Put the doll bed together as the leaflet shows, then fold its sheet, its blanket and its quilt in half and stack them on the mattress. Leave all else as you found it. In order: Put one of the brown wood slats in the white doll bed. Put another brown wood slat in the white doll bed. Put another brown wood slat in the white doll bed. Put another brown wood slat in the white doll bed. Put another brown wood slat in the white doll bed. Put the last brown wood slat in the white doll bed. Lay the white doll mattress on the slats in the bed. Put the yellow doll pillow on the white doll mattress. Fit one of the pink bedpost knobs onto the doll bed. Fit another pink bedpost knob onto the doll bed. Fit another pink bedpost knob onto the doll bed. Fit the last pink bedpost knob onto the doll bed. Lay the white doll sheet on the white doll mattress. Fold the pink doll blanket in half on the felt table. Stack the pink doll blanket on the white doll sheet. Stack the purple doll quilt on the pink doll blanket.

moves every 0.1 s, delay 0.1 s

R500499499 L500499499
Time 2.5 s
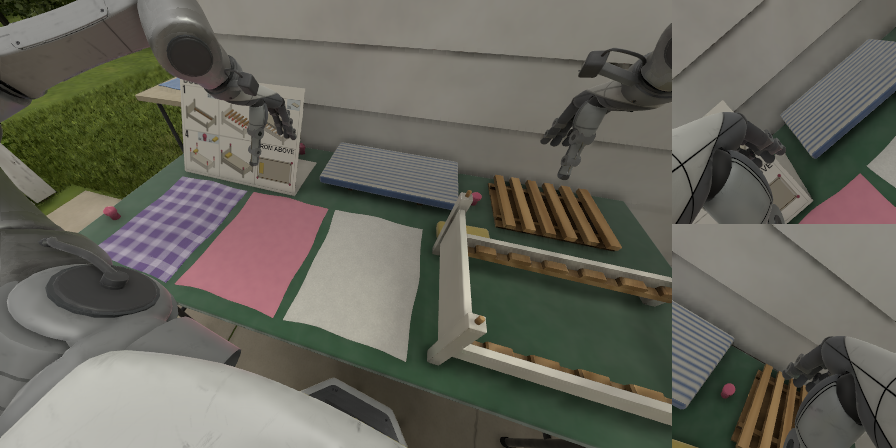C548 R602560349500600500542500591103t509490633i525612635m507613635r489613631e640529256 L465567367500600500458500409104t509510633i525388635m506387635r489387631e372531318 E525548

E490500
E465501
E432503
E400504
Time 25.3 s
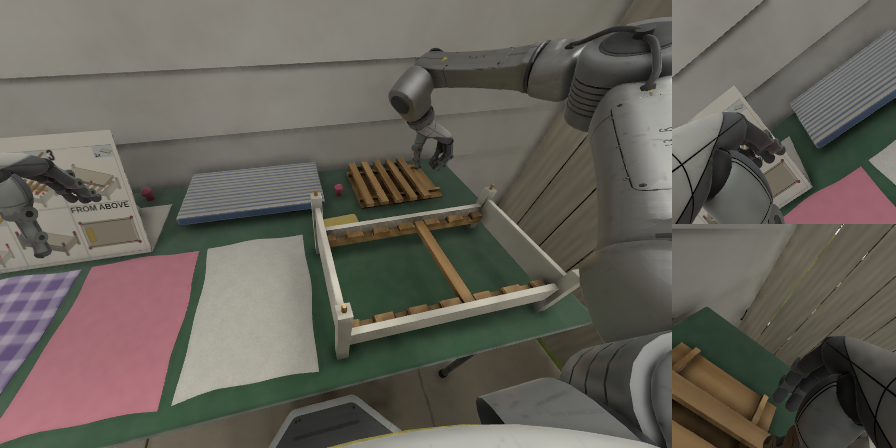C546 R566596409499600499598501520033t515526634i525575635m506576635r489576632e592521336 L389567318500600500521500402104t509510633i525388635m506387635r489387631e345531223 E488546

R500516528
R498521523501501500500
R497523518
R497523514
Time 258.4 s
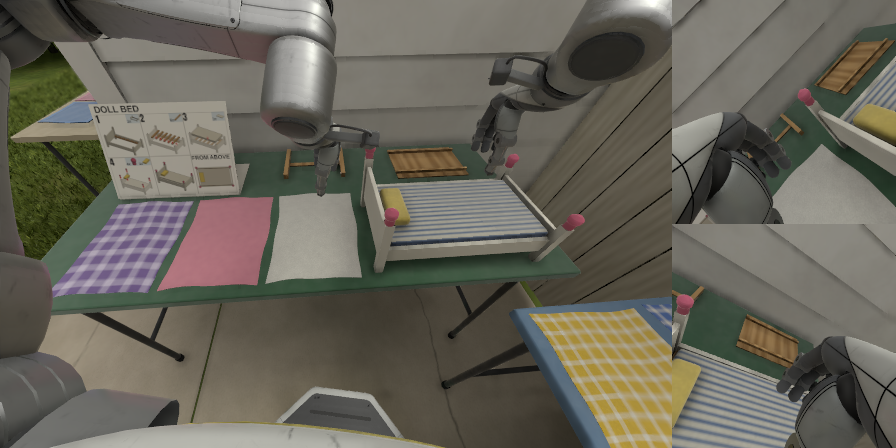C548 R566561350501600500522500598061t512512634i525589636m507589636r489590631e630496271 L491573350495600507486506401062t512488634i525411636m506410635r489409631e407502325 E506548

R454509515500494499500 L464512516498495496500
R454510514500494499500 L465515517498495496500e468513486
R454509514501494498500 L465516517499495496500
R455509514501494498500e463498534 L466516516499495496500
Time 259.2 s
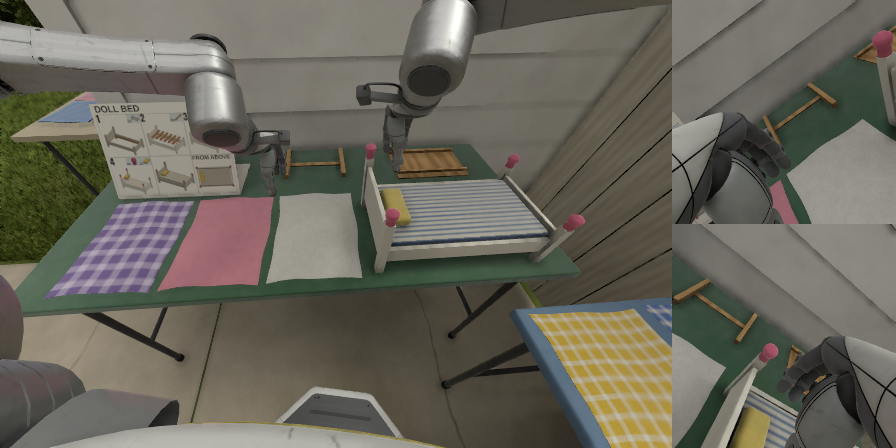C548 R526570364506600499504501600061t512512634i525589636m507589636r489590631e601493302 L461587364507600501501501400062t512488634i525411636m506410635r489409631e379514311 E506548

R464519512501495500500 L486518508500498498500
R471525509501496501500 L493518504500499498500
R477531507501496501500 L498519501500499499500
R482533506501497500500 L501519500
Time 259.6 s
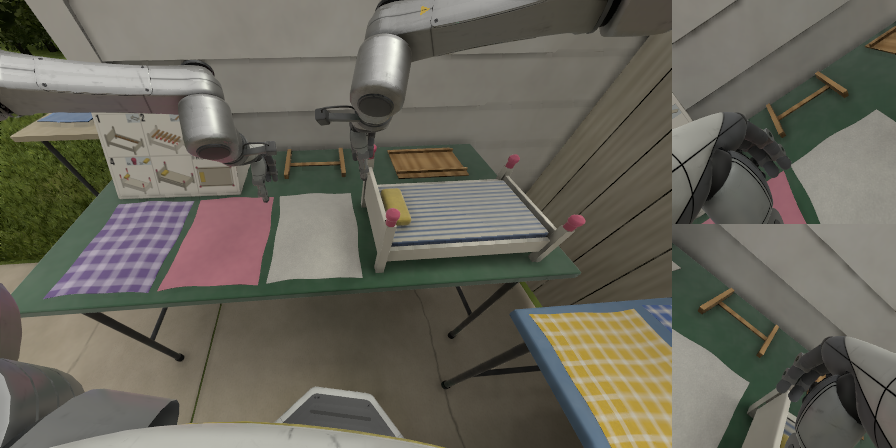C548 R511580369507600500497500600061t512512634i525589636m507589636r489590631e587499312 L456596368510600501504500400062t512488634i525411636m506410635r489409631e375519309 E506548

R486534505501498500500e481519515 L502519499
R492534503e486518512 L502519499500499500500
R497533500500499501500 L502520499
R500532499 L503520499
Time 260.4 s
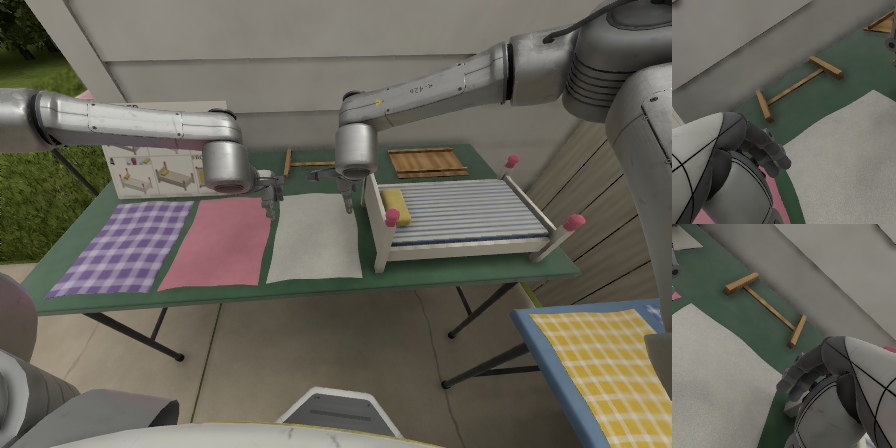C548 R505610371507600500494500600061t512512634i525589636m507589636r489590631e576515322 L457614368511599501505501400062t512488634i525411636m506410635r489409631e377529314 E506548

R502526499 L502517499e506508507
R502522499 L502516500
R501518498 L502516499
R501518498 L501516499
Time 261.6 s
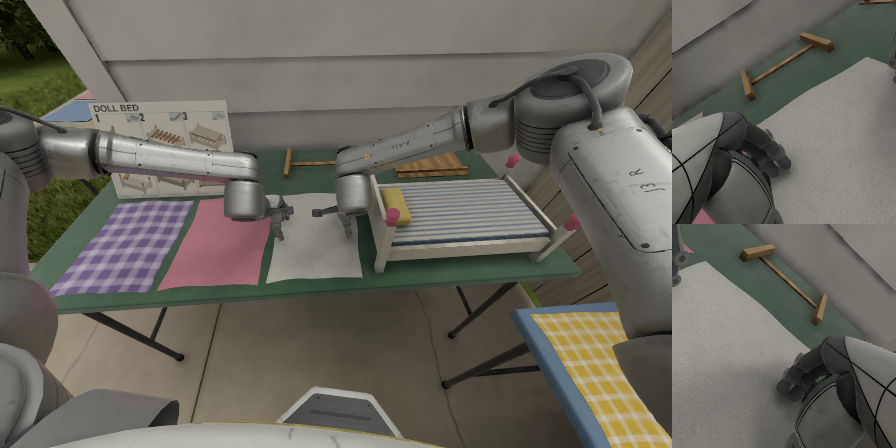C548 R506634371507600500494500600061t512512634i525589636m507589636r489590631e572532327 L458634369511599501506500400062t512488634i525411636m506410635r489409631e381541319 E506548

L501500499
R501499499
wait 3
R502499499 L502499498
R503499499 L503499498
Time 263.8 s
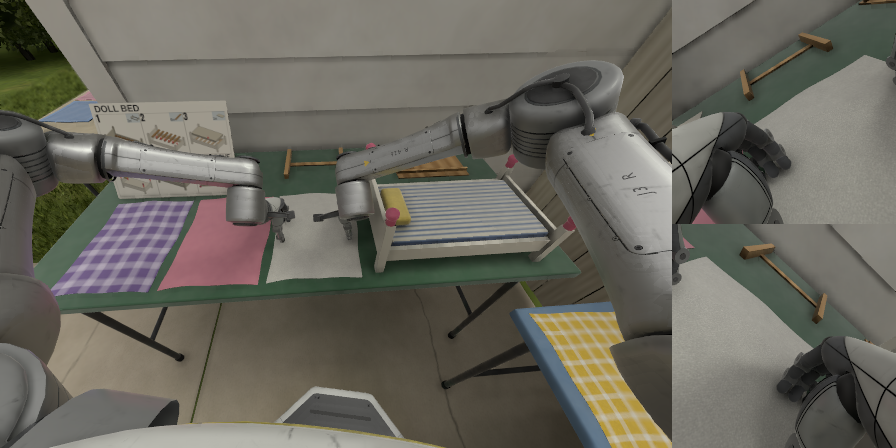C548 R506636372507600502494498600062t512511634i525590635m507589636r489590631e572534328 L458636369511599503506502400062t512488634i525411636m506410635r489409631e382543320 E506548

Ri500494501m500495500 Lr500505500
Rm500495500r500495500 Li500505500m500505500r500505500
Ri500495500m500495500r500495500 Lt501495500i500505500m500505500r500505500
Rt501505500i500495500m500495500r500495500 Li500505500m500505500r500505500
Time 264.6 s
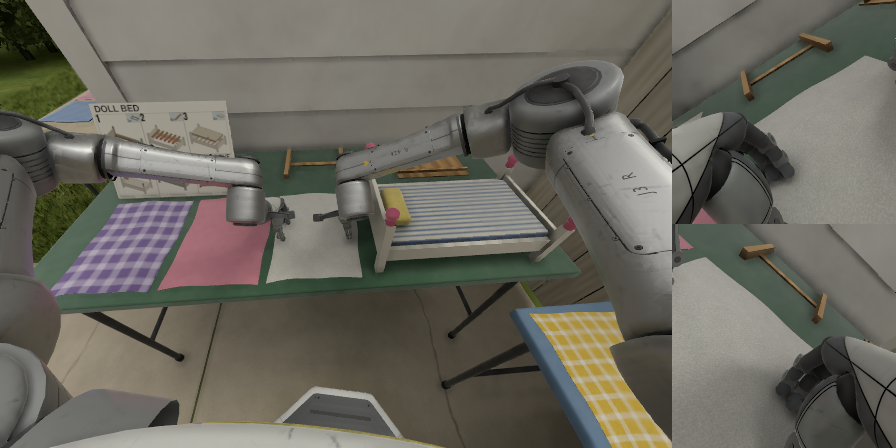C548 R506636372507600502494498600052t512513634i525586636m507577635r489578631e572534328 L458636369511599503506502400050t513484634i525423636m506415636r489421631e382543320 E506548

Rm500495500r500496500 Lt501495500i500505500m500501499r500505500
Rt501506500i500494500m500495500r500496500 Lt501495500i500506500r500505500
Rt501506500i500496500m500495500r500496500 Lt501495500i500506500r500505500
Rt501507500i500495500m500495500r499496500 Lt501495500i500506500r500505500
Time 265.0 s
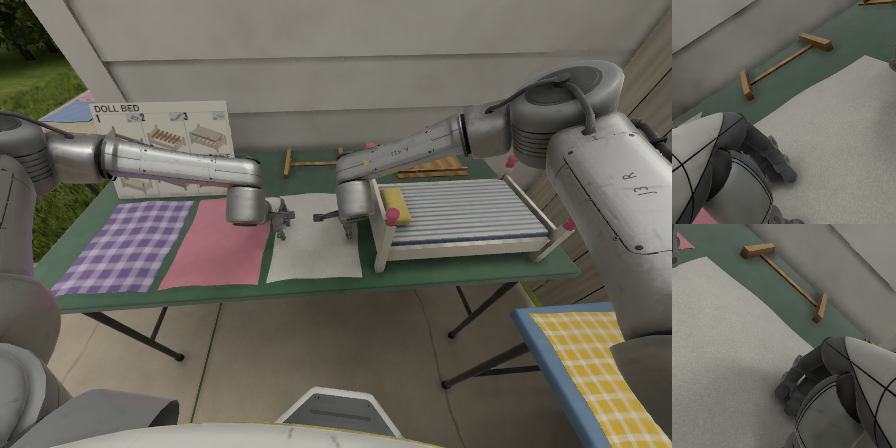C548 R506636371507600502494498600045t513515634i525581635m507570635r489573631e572534328 L458636369511599503506502400041t514480634i525429636m506417635r489428631e382543320 E506548

Rt501507500i500495500m500495500r499496500 Lt501494500i500506500r500505500
Rt500503500i500495500m500495500r500496500 Lt501494500i500506500r500505500
Ri500494500m500495500r500496500 Lt501493500i500506500r500505500
Ri500493500m500495500r500496500 Lt500498500i500506500r500505500
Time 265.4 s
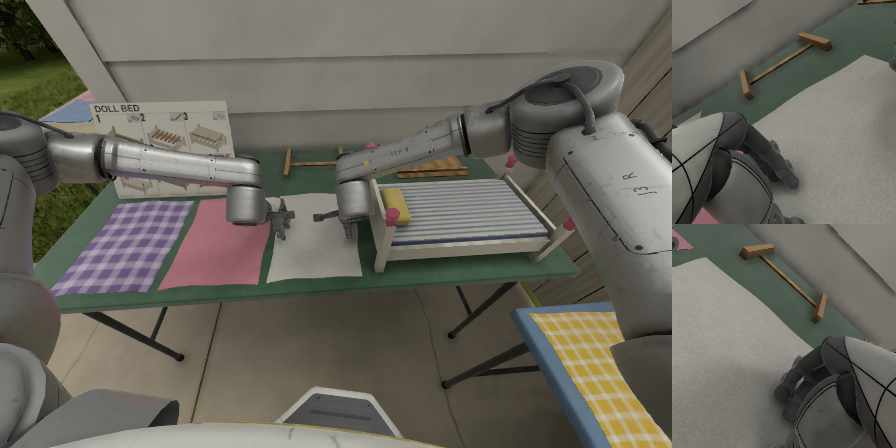C548 R506636372507600502494498600039t513516634i525580636m507563635r489567631e572534328 L459636369511599502506502400036t514479635i525438636m506416635r489435631e382543321 E506548

Ri500498500m500495500r500496500 Li500506499r500505500
Ri500498499m500495500r500496500 Li500507499r500505500
Rm500495500r500496500 Lr500505500
Rm500495500r500496500 Li500504499r500505500
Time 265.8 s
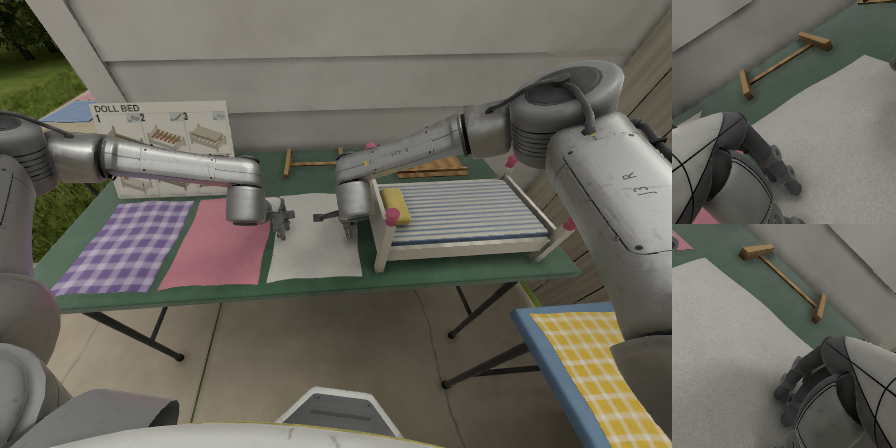C548 R506636372507600503494498600035t513516634i525580636m507557635r488562631e572534328 L459636369511599502506502400032t514479635i525446635m506417635r489442631e382543320 E506548

Rt501505500i500499500m500497500r500498500 Lt501490499i499501499m500501500r500494500
Rt501510499i500496499m500499499r500501500 Lt502486498i499502499m500502500
Rt501515498i499493499m500499498r500501500 Lt502484497i499502499m500503500
Rt502516498i499491499m500498499 Lt501488498i499503499m500503500r500499500
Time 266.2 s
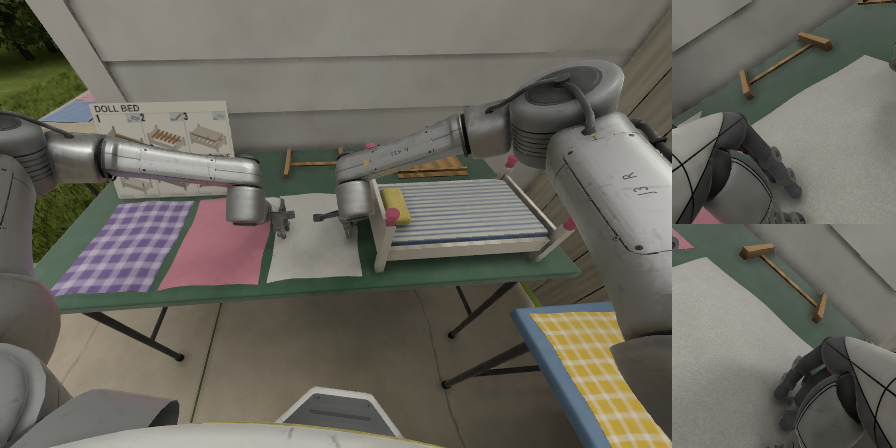C548 R506636371507600502494498600032t513518634i525579635m507553635r488560631e572534328 L459636369511599502506502400023t515472634i524449634m506418635r489437631e382543321 E506548

Rt501515498 Lt500493499i499503500m500504500r500501500
Rt501510499i500494499m500498500r500498500 Lt500497500i500503500r500502500
Rt500506499i500494499m500497499r500497500 Lt499504502i501496502m500500501
Rt500504499i500494499r500496500 Lt500501502i501498501m500503501r500504500
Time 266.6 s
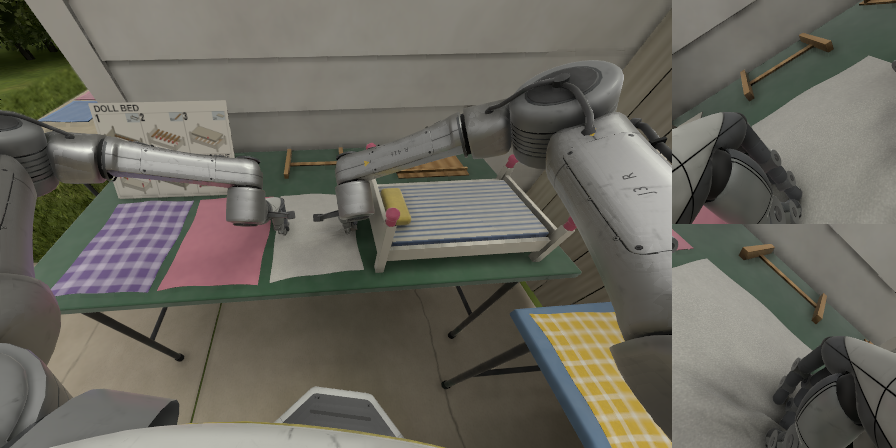C548 R506636371507600503494498600014t516532633i524574635m507551634r489560631e572534327 L459636369511599503506502400012t516463633i524451634m506420635r489438631e382543320 E506548

Rt500504499i500493499m500498500r500497500 Lt500498501m500504500r500505500
Rt500503500r500497500 Lt501496500m500505500r500505500
Rt500503500i499493499 Lt501494500m500506500r500506500
R501499499500500500500t500504499r500498500 L501499499500500500500r500506500
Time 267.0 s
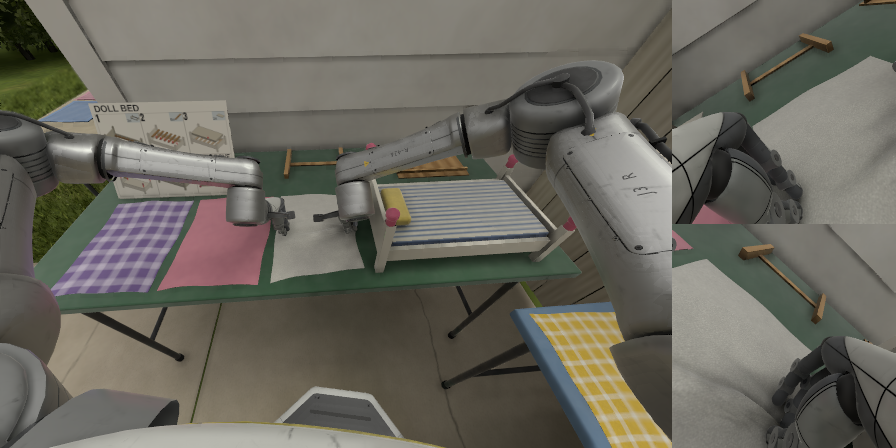C548 R506636372507600503494498600009t516535633i525571635m507550634r489555631e572534327 L459636369511599503506503400013t516463634i525449635m506421636r489444632e382543320 E506548

Rt500504499i499493499 Lt501495500m500501500
Rt500505499r500498500 Lt501495500
Rt500505499 Lt501494500
Rt500505499i500498500 Lt501493500
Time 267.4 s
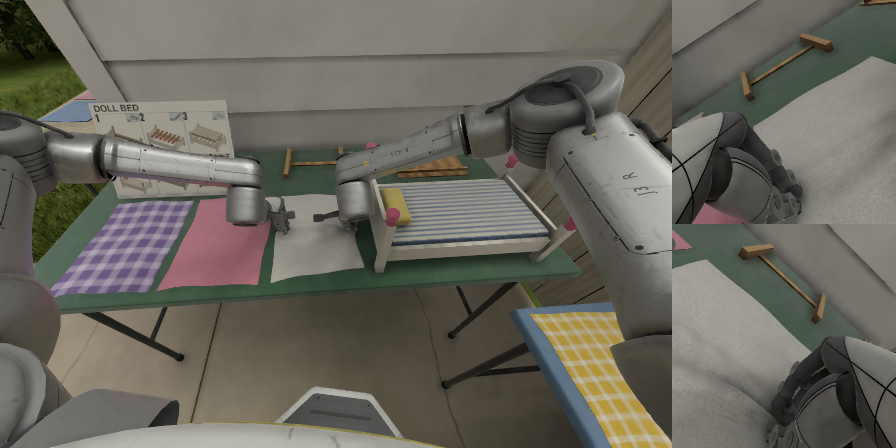C548 R506636371507600503494498600005t516536633i524565634m507550635r489553631e572534327 L459636369511599503506503400008t517459635i525447635m506422636r489449632e382543320 E506548

R501498499t500503499i500501500m500501499r500502501 L500498500t499506499i500489500m500516499r500488500
R501496499t498493501i501510501m500515502r500515502 L501496500t498511498i500487501m500514499r500480502
R500495499t497481501i501520501m500529502r500526502 L501495499t498514498i500484500m500505499r500479501
R500496499t496477501i501522501m499530501r500527500 L501495499t498512499i500486500m500492500r500492499
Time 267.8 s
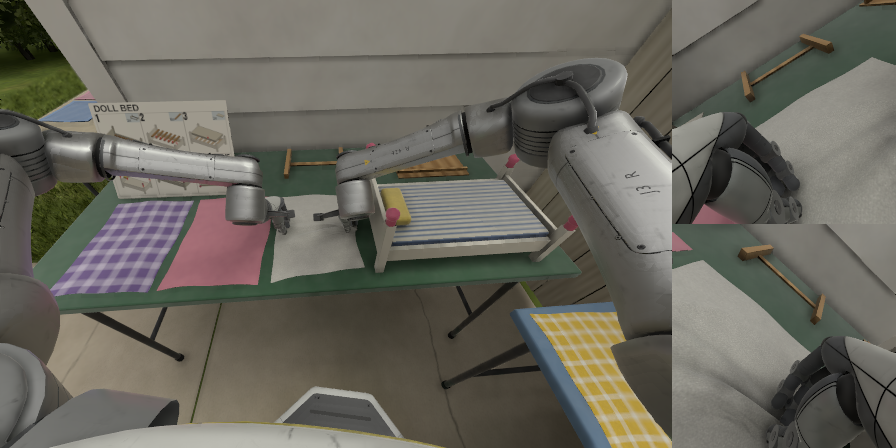C548 R506635371507600503494498600016t516533633i525571635m507559636r488562633e572533327 L459635369511599503506502400013t516465634i525437636m506435635r489434633e382543320 E506548

R501497499m499517499r500516498 Lt498510500i500487499m500487500r500491498
Ri500506500m500512499r500510498 Lt498510500i500489499m500487500r500490499
Rr500507499 Lt498510500i500489500m500488500r500487500
Lt498510500i500489500m500489500r500488500
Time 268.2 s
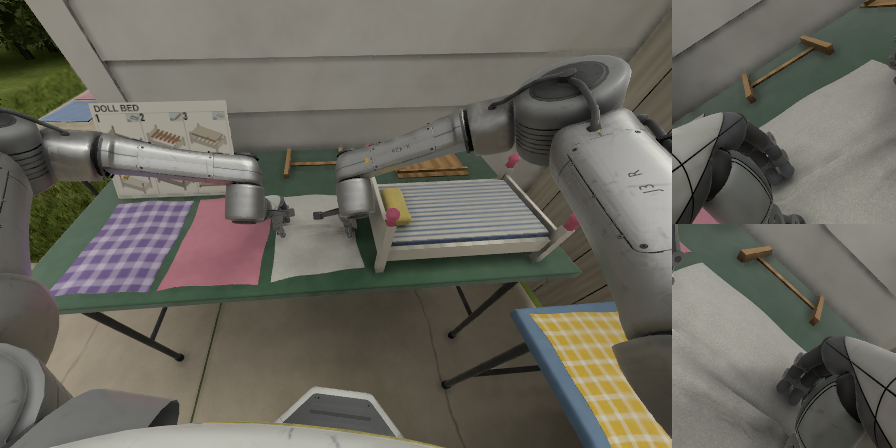C548 R506634372507600503494498600057t512513634i525589635m506584636r488584631e573532327 L459634369511599503506503400039t514477634i525422635m506422635r489422631e381542320 E506548

Lt498511500i500489500m500490500r500489500
Lt498511500i500489500m500490500r500489500
Lm500492500
hold
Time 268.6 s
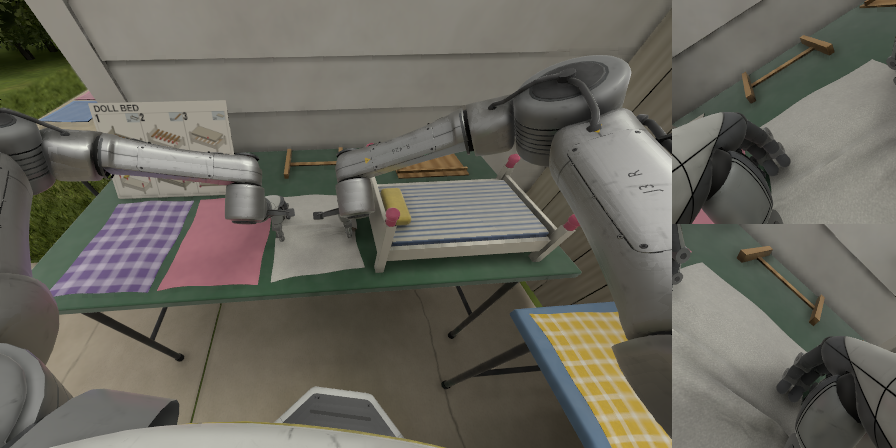C548 R506635372507600503494498600060t512512634i525589635m507589636r488589631e573532327 L459635369511599503506502400070t512492634i525406635m506406635r489405631e381542320 E506548

Rt500501500i500499500m500499500r500499500 Lt500498500i500501500m500501500r500501500
R500499500 L501499498t501494500i500506500m500505500r500505500
R499500501t500501500 L501499496501500500500
R499501502 L501500495t501495500i500506500m500505500r500505500
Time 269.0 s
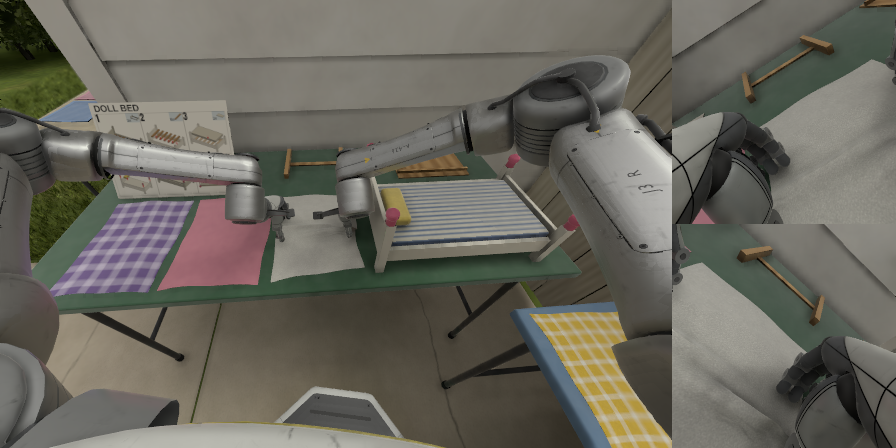C548 R506635372507600503494498600059t512513634i525588635m507588636r488589631e572532327 L459635369511599503506502400069t512491634i525406635m506406635r489406631e381542320 E506548

R499501502 L501501496t500499500i500501500m500501500r500504500
R500502501 L502502497t500491500i499505500m500503500
R501504500 L501504498t500499500i500501500m500502500
R501504499 L501504499t500495500i500504500m500502500
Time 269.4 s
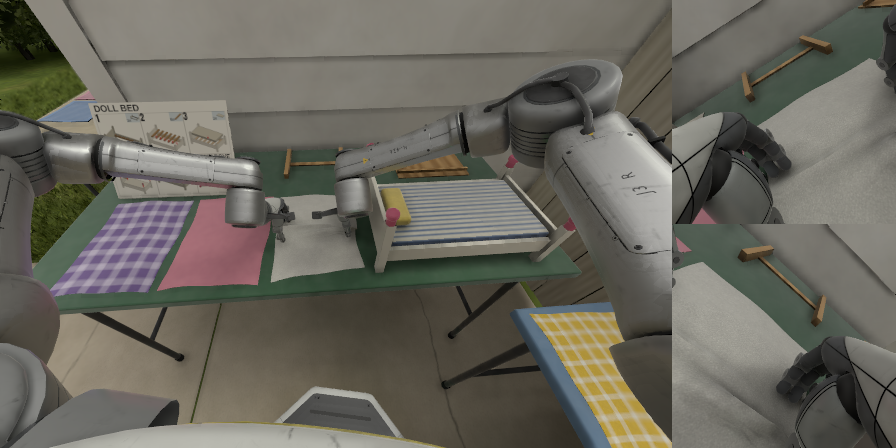C548 R506636373507600503494498600058t513513634i525588635m507588636r488588631e572533327 L459636367511599504506503400056t513484634i525413635m506411635r489411631e381543320 E506548

R501503499 L501503499t500503500i500499500
Lt499503500
R501504499500500500500 L501503499t499504500i500498500
Lt499505500
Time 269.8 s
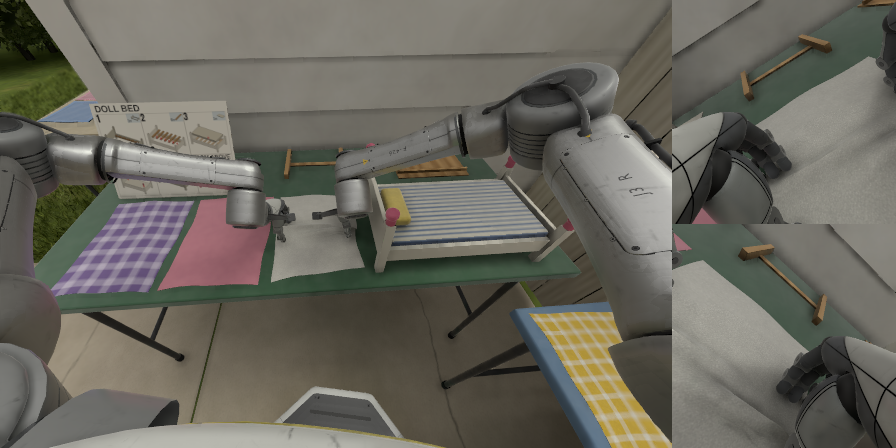C548 R506636373507600502494498600058t513513634i525588635m507588636r488588631e571534328 L459636368511599504506503400055t513483634i525413635m506412635r489411631e382544320 E506548

Rt500501501 Lt499505500
Rm500499500 Lt500503500i500501500
Rt501504500i500496500m500495499r500496500 Lt500497500i500504500m500504500r500504500
Rt501507500i500492500m500492500r500492500 Lt501494501i500508500m500507500r500508500
Rt502510500i500489500m500490500r500490500 Lt501490501i500510500m500510500r500510500
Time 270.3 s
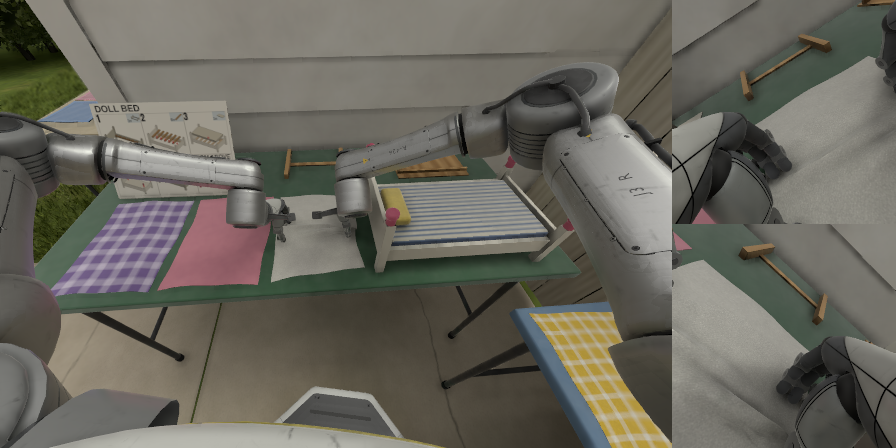C548 R506636373507600502494499600057t513514634i525588635m507586635r488587631e571534328 L459636368511599504506503400054t513483633i525414635m506413635r489413631e382544321 E506548

Rt502512500i500499500m500490500r500489500 Lt502489500i500510500m500511500r500511500
Rt501511499i499495499m500498499r500497500 Lt502489500i500505500m500506500r500505500
Rt502527495i499484498m500495498r500499500 Lt500501499i500505500m500505500r500505500
Rt504541488i498475495m499492497 Lt501495499i500502500m500501500r500505500
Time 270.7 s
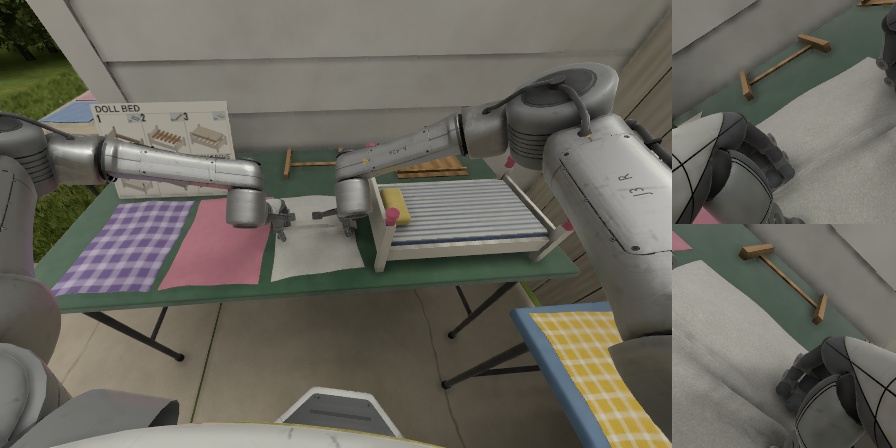C548 R506636373507600502494498600047t513517634i525586635m507575635r488576631e571534328 L459636368511599503506503400039t514479635i525424635m506424635r489425631e382544321 E506548

Rt504542486i498477495m499489497r500498500 Lt502478495i499511497m500506498r500505500
Rt502524490i499480495m500489498r500494500 L500503499t504462489i498518494m500509497
Rt499508498m500491499r500491500 Lt505457484i498520493m500510496
Rt498504500i500490498r500491500 Lt502475490i499513496m500508498r500504500
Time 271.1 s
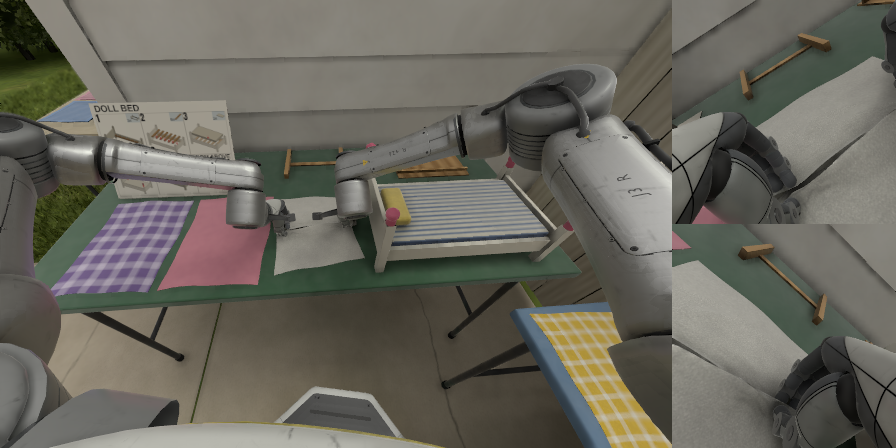C548 R506637373507600503494498600000t520552626i524566633m506566633r488572631e571535328 L459637368511599504506503400003t518454628i523439631m506432633r489430631e382544320 E506548

Rt498499502i500493499m500494499r500493500 Lt499492498i499508499m500505500r500504500
R500502498t497495503i500495499m500495499r500495500 Lt498502502i499505499m500503500r500505500
R500502498t497492504i500497500m500497500r500496500 Lt497505503i500503500m500503500r500506500
Rt497491504i500498501r500497500 Lt497508505i500501501m500502501r500505500
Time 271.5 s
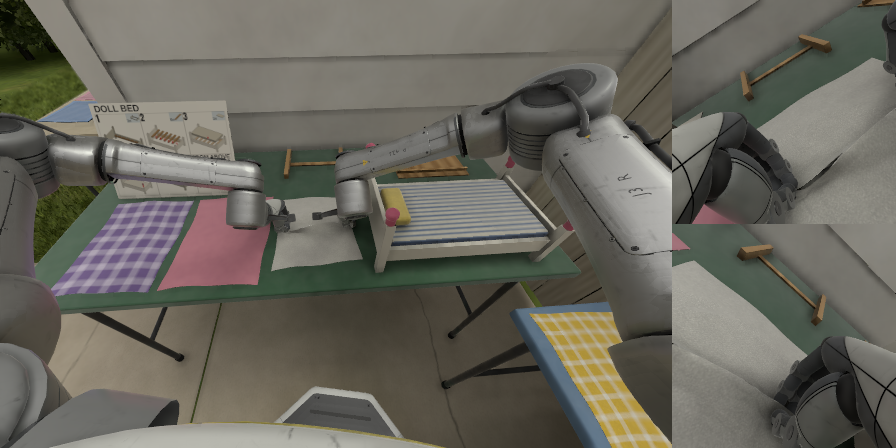C548 R506637374507600503494497600000t519548629i524565634m506562634r488563631e571534328 L459637368511599504506503400000t519449628i524440633m507435633r489435631e381544320 E506548

Rt498493503i500499501m500499501r500498500 Lt497509504
Rt498494502r500498500 Lt498509504i500500501r500503500
Rr500498500 Lm500502501r500503500
Rt499496501i501500500 Lt499504501
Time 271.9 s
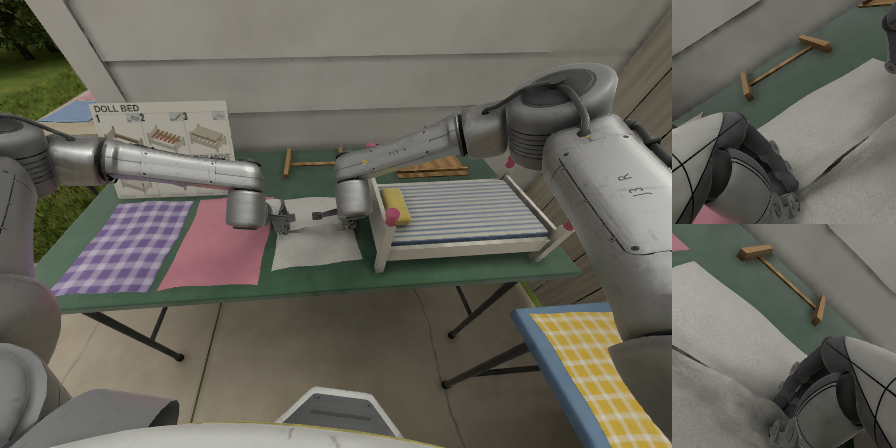C548 R506636374507600503494497600006t517540632i524565635m506561635r488560631e571534328 L459637368511599504506504400006t517460633i524440635m507436634r489441632e381544320 E506548

hold
Rt499496501 Lt499502501i501499500r499501500
Rt500502500i500497500m500498500 Lt500495499i500503499m500503499
Rt501514495i499491497m500495498 Lt501483494i499509497m499507498r500501500
Rt502525489i498484494m500492496 Lt503472488i498515494m499510496
Rt502525488i498482493m500492496r500499500 Lt503473487i498515493m499511496r500501500
